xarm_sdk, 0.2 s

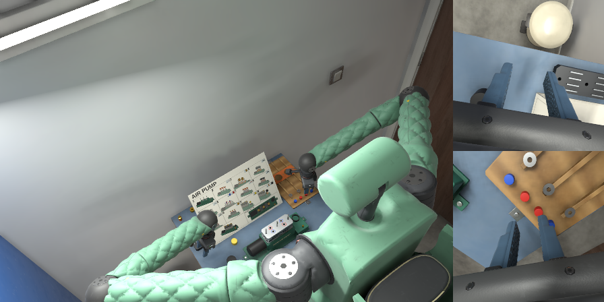R 534 -248 88, 0 0 -100, 88 -47 -1, 25. L 535 338 125, 0 27 -96, 100 0 0, 42. Base. Camera -205 496 1636, 58 -28 -76, -53 -84 -10
right.set_servo_cartesian([533.8, -247.6, 88.4, -179.7, 0.0, 62.2])
right.set_gripper_position(196)
left.set_servo_cartesian([535.1, 337.6, 124.7, 179.8, -15.8, 90.0])
left.set_gripper_position(322)
base.move(0.0, 0.0, 0.0)

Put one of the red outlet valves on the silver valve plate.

right.set_servo_cartesian([539.2, -264.7, 63.1, -180.1, -0.2, 60.2])
left.set_servo_cartesian([535.0, 337.4, 124.7, 179.8, -15.8, 90.0])
